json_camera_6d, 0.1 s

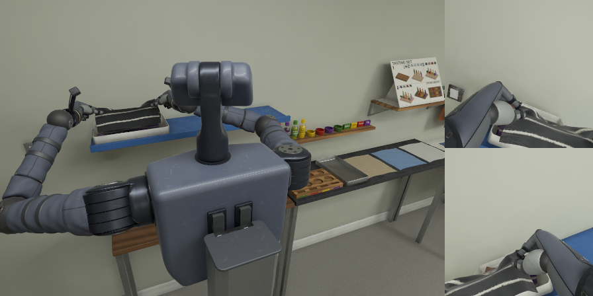R -288 -188 1153, -87 28 40, 14 -65 75, 0, tips 15 39 125, 16 52 126, 7 45 63, -10 43 56, -22 42 51. L -492 -145 1087, 51 3 86, 75 49 -46, 0, tips 15 -40 126, 17 -53 126, 7 -45 63, -10 -43 56, -22 -42 51. Base. Camera 1816, -1 -89 -45
{"right": {"position": [-0.288, -0.188, 1.153], "rotation": [-0.468, -0.709, -0.528, 0.137, -0.648, 0.749], "gripper": 0.000, "thumb": [0.015, 0.039, 0.125], "index": [0.016, 0.052, 0.126], "middle": [0.007, 0.045, 0.063], "ring": [-0.010, 0.043, 0.056], "little": [-0.022, 0.042, 0.051]}, "left": {"position": [-0.492, -0.145, 1.087], "rotation": [0.430, -0.874, -0.227, 0.745, 0.486, -0.457], "gripper": 0.000, "thumb": [0.015, -0.040, 0.126], "index": [0.017, -0.053, 0.126], "middle": [0.007, -0.045, 0.063], "ring": [-0.010, -0.043, 0.056], "little": [-0.022, -0.042, 0.051]}, "base": [0.000, 0.000, 0.000]}

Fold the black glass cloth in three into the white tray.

{"right": {"position": [-0.286, -0.186, 1.148], "rotation": [-0.472, -0.710, -0.522, 0.131, -0.643, 0.755], "gripper": 0.000, "thumb": [0.016, 0.051, 0.122], "index": [0.018, 0.041, 0.122], "middle": [0.007, 0.045, 0.063], "ring": [-0.010, 0.042, 0.056], "little": [-0.021, 0.042, 0.051]}, "left": {"position": [-0.489, -0.143, 1.082], "rotation": [0.433, -0.874, -0.221, 0.744, 0.485, -0.459], "gripper": 0.000, "thumb": [0.016, -0.054, 0.122], "index": [0.018, -0.041, 0.122], "middle": [0.007, -0.045, 0.063], "ring": [-0.011, -0.043, 0.056], "little": [-0.021, -0.041, 0.051]}, "base": [0.000, 0.000, -0.001]}
